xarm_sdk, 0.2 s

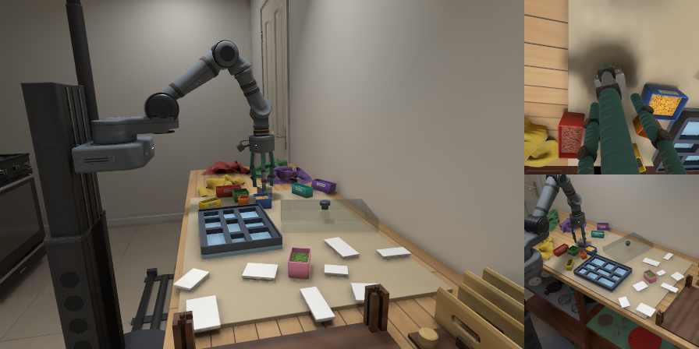R 573 83 64, 1 0 -100, 80 -61 1, 64. Base. Camera 358 -1137 396, 17 96 -23, 98 -18 -3
arm.set_servo_cartesian([573.3, 83.4, 64.1, 179.5, 0.0, 52.8])
arm.set_gripper_position(423)
base.move(0.0, 0.0, 0.0)

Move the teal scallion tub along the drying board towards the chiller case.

arm.set_servo_cartesian([575.3, 83.1, 77.1, 179.5, 0.0, 52.8])
